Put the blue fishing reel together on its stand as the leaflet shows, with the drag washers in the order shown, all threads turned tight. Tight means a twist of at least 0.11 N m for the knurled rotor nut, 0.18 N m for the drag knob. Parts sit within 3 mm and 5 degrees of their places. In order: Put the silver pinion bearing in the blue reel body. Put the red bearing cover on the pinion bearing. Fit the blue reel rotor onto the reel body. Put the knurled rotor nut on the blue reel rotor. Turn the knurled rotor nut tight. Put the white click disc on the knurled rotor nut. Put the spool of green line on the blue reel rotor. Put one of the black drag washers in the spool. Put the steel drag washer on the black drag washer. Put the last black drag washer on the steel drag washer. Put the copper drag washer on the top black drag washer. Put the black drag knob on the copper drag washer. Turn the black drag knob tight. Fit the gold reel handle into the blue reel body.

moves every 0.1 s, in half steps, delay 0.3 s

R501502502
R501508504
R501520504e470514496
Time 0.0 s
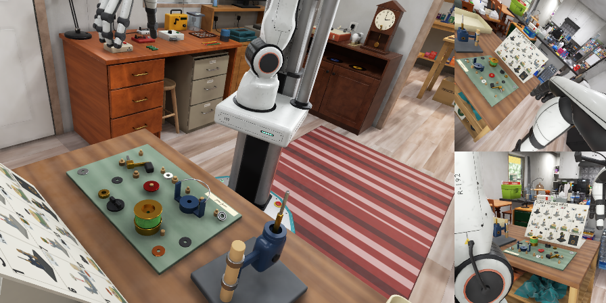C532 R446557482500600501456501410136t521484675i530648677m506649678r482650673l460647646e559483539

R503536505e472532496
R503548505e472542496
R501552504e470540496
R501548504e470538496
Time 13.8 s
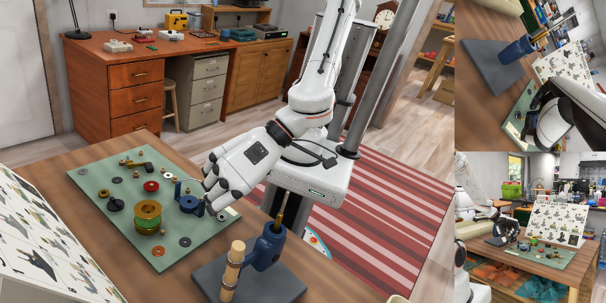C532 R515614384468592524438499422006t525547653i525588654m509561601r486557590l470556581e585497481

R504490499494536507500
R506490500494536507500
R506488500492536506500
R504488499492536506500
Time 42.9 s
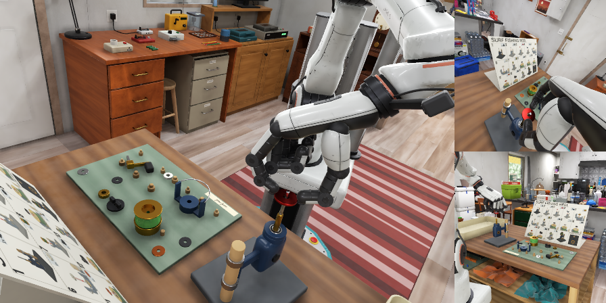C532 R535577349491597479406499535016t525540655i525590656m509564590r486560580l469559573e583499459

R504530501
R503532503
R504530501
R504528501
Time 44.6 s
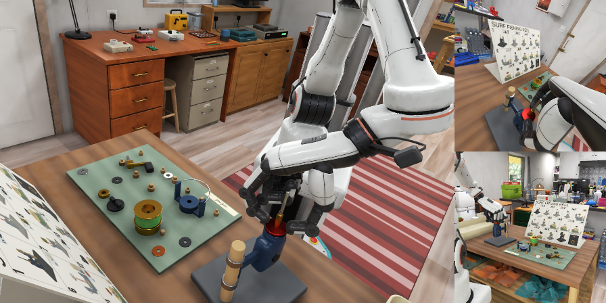C532 R535594349491597479406499535015t524540655i525590657m509564590r486560580l469559573e583500456

Rt498491504i498510501m500499508l501497504
Rt495488512i497514511m500498510r500498508l502496506
Rt497488518i497516521m500500509r500499506l501498507
Rt500484516i499515517m500500507r500499504
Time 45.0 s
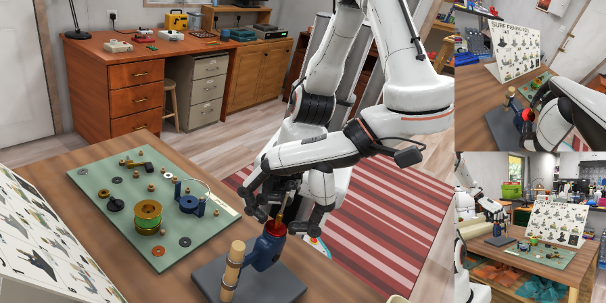C532 R535594349491597479406499535022t524536655i524595657m509563592r486560581l469559574e583500456

Rt502484509i501510507r500500503l500501504
Rt501485503i500514501r500500503l501500503
Rt502492500r500500503
Rt501495500r500500503l501499502
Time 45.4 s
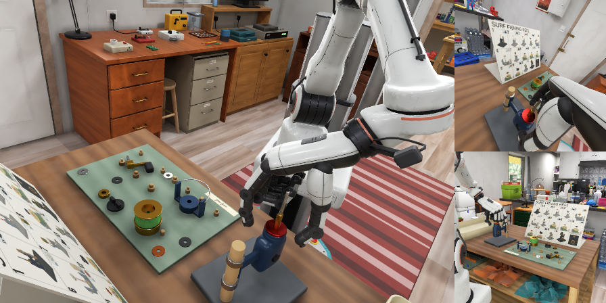C532 R535594349491597479406499535051t521517675i521616677m509562604r486558588l469556581e583500456

Rt499498500i500502500m500500501l500500501
Rr500499502
hold
hold
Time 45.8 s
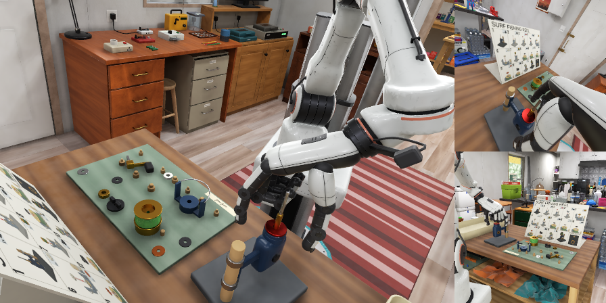C532 R536594349491597479406499535069t523505676i521628678m509562605r486558592l470555585e583500456

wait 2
R504494501
R504486501
R504472501
R504458501
R503438503
R502422501
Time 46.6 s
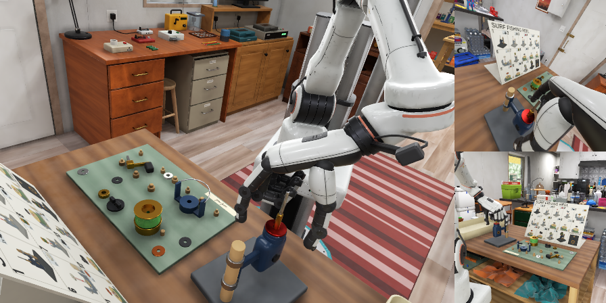C532 R536592349491597479407499535069t521505677i521628678m509562606r486557593l469556585e583500456

R501412504
R497406510
R480426528502506501500
R456468554502514499500
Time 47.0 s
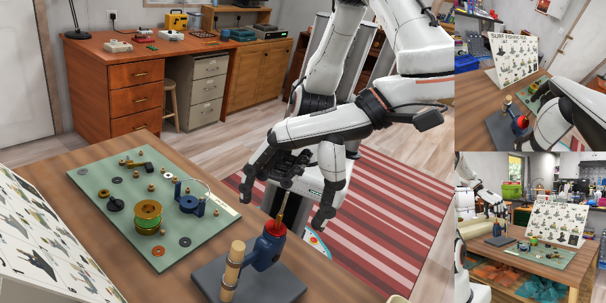C532 R535579350491597479406499535069t521505677i521628678m509562606r486557593l469556585e583499460

R439510570502516499500
R438536574502516499500
R443550571502516501500
R445558570504516501500
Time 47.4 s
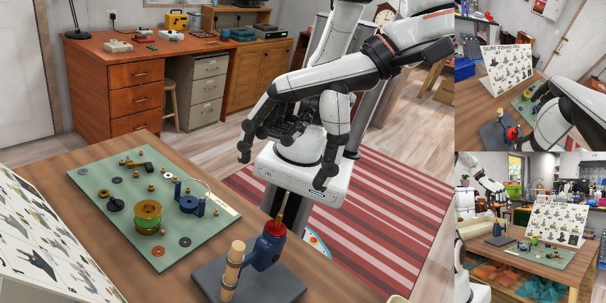C532 R530564356491598480408499540069t521505677i521628678m509562606r486557593l469556585e583498465

R446564568504514501500
R447566564504512501500
R449568565502514501500
R451566563502514501500
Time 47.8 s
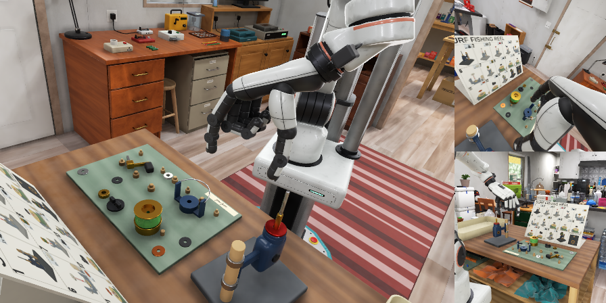C532 R517574371490598482413500550069t521505677i521628678m509562606r486557593l469556585e583497472

R457566557504514501500
R467562545504512501500
R477558531502508501500
R489548518
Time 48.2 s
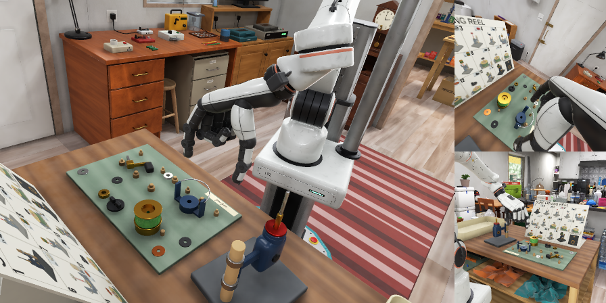C532 R505588385490598485418501557069t521505677i521628678m509562606r486557593l469556585e583497474

R498532508
R503514503
hold
hold
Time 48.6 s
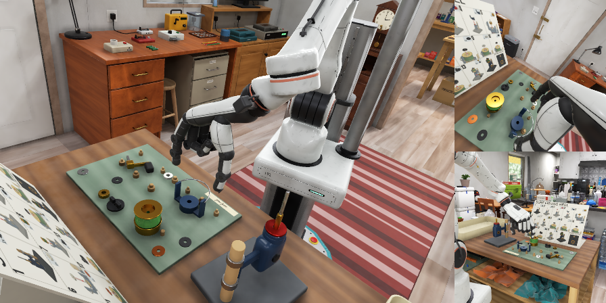C532 R499600392490599486422501562069t521505677i521628678m509562606r486557593l469556585e581497471

hold
hold
R502506501497502503500
R500514500494502507500
R501520498490502508500
